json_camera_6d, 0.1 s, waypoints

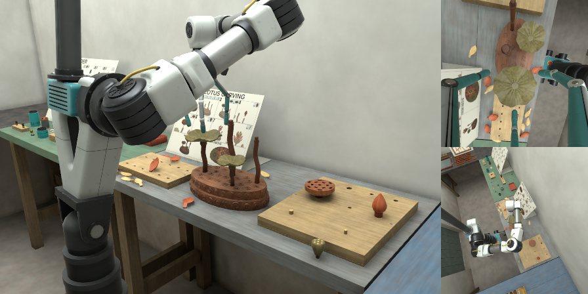R -45 -70 1267, 5 97 25, -91 15 -40, 125, tips 0 -69 199, 59 34 199, -60 35 199. Base. Camera 543, -4 -95 -31
{"arm": {"position": [-0.045, -0.070, 1.267], "rotation": [0.420, 0.203, -0.884, -0.906, 0.152, -0.395], "gripper": 0.125, "thumb": [0.000, -0.069, 0.199], "index": [0.059, 0.034, 0.199], "middle": [-0.060, 0.035, 0.199]}, "base": [0.000, 0.000, 0.000]}

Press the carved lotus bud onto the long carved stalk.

{"arm": {"position": [0.044, -0.109, 1.194], "rotation": [0.228, 0.242, -0.943, -0.973, 0.104, -0.208], "gripper": 0.132, "thumb": [0.000, -0.072, 0.199], "index": [0.063, 0.037, 0.199], "middle": [-0.064, 0.036, 0.199]}, "base": [0.000, 0.000, 0.000]}
